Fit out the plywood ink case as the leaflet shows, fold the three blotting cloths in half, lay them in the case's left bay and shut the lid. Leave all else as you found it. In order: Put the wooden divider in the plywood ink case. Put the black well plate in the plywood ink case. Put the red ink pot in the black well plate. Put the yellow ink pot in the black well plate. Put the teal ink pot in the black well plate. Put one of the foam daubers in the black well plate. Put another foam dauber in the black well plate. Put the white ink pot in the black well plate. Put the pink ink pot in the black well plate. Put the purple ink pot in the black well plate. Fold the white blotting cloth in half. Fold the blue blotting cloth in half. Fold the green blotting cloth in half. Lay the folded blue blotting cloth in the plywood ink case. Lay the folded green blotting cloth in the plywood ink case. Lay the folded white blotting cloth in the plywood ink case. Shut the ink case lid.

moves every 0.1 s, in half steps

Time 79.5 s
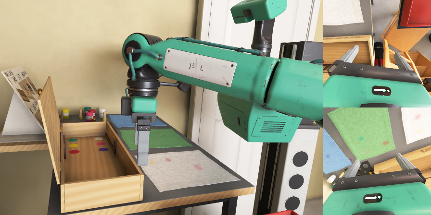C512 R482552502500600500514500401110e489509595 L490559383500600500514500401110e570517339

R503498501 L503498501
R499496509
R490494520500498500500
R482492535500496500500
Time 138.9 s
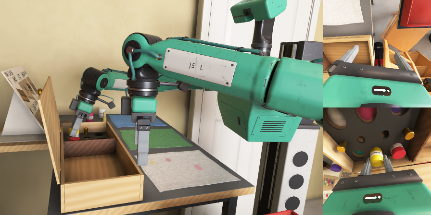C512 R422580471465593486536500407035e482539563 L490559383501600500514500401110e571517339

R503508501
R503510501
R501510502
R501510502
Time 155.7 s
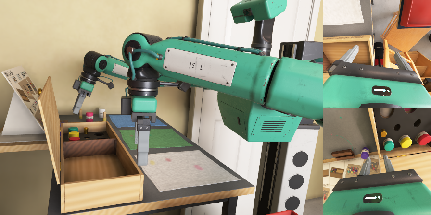C512 R415565500467593487536500407038e484533583 L490559383501600500514500401110e571517339

R484500581505500488500
R485500578505500488500
R484500581505500490500
R486500580503500491500
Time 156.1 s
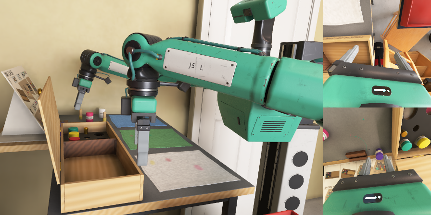C512 R412565516474596490536500407038e486533590 L490559383501600500514500401110e571517339

R484500581503500491500e508490525
R485500578505500488500
R483500579505500488500
R483500579503500491497
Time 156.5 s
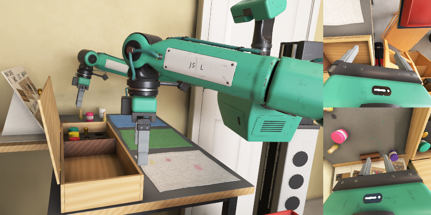C512 R408566532483598493536500407038e488531595 L490559383501600500514500401110e571517339

R484498581503500491500
R486498580505500490500
R485498578505500490500
R485500578505500490500
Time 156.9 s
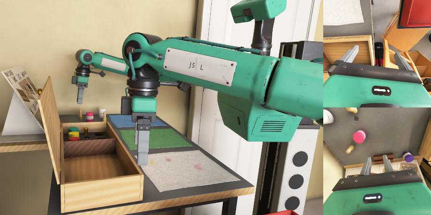C512 R404566549490599496536500407035e489530598 L490559383501600500514500401110e571517339

R486500580505500490500
R486502580503500491500e495482491 Le496500501
R485506576503500491500
R485512572504500492500
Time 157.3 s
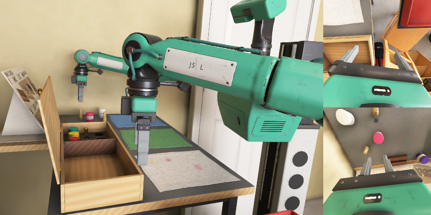C512 R400566566497600498536499407035e489527598 L490559383501600500514500401110e571517339

R488522554503500495500
R491528537
R495528523
R497520516
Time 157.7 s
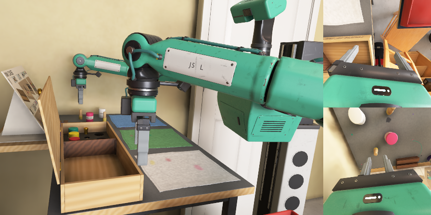C512 R397572574500600499536499407035e488528596 L490559383501600500514500401110e571517339

R499510509
hold
hold
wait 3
R504498499
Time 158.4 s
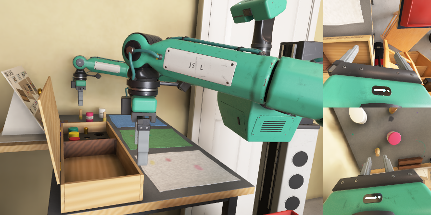C512 R397574575500600500536500407035e488529596 L490559383501600500514500401110e571517339

hold
hold
hold
R503504501
R503510501
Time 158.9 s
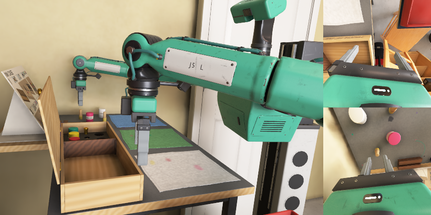C512 R397574575500600500536500407035e488529596 L490559383501600500514500401110e571517339

R503518501
R504522499
R504528499
R503530501502500499500
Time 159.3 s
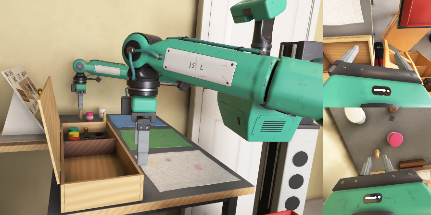C512 R397579575500600500536500407035e488532597 L490559383501600500514500401110e571517339

R503528501
R504522499
R504514501
R503508501
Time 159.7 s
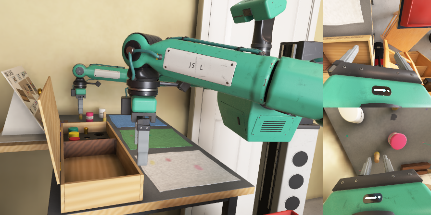C512 R397584575500600501536500407035e488534596 L490559383501600500514500401110e571517339

R503504501
hold
hold
hold
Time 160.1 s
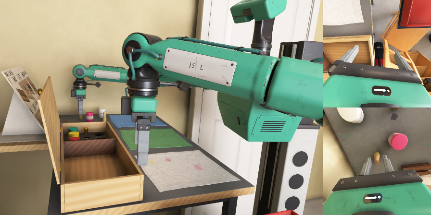C512 R397585575500600501536500407035e488534596 L490559383501600500514500401110e571517339

R503498501500502500474
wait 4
R503498501500500500496
hold
hold
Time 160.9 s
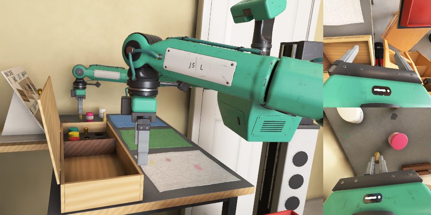C512 R397585575500600501535500406013e488534596 L490559383501600500514500401110e571517339

R503484501
R503470501
R504452501
R504440501
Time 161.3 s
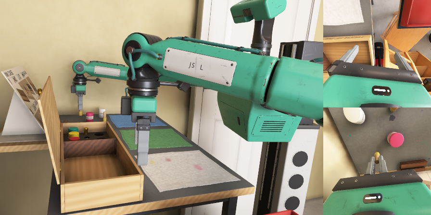C512 R397578575500600501535501406013e488532596 L490559383501600500514500401110e571517339

R504428499e494460489
R504426492
R510440480
R517460463
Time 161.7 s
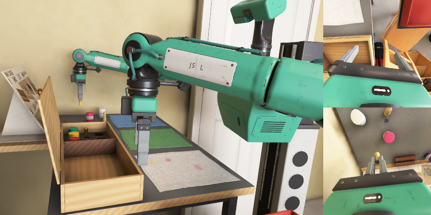C512 R398565572500600501535501406013e488525595 L490559383501600500514500401110e571517339

R525480446
R528492432
R530498425
R530498425
